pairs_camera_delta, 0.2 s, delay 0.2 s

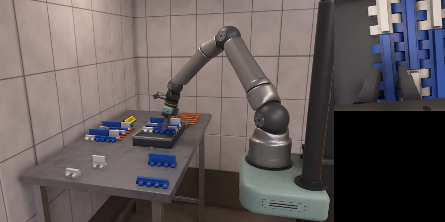R -9 84 1462, -23 93 30, 27 -23 93, 28. Base. Camera 507, -2 -97 -24

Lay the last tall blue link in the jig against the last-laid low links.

position x=-1 y=-16 z=-45 | base forward=+0 left=+0 turn_left=+0.0
